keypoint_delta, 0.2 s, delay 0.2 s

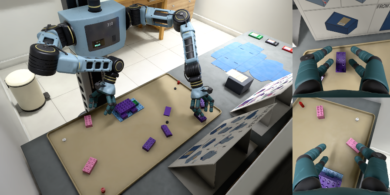R -188 704 638, -29 79 -55, -88 1 48, 71, tips 19 -44 131, 19 43 132, -19 44 132, -19 -43 132. L 327 738 669, 33 78 -53, -85 0 -53, 43, tips 19 30 130, 19 -29 131, -19 -28 131, -19 28 130. Base. Camera 805, 3 70 72, 100 -4 0

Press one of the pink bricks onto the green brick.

R469519451398498522472497606t500499500i500501500m500501500r500499500 L501526500495500498503500503t500501501i500498501m500497501r500503501 B500500500
